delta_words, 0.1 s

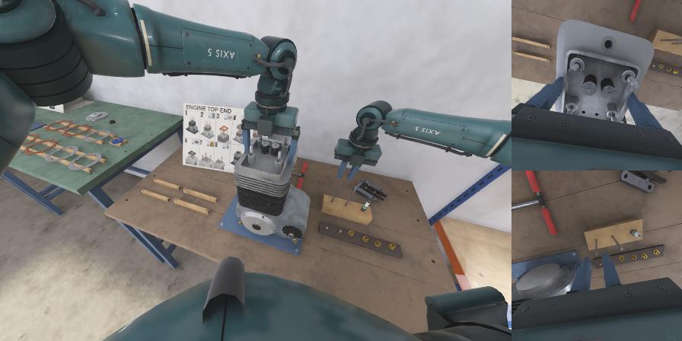R 297 398 404, 1 100 0, 94 -1 -34, 20. L 33 269 356, 0 100 0, 94 0 -34, 106. Base. Head -7 43. Camera 582, 0 68 73, 100 0 0

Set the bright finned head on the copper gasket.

R up 1 L down 2 near 1 tipaway 0 close 21 B500500500 E501500
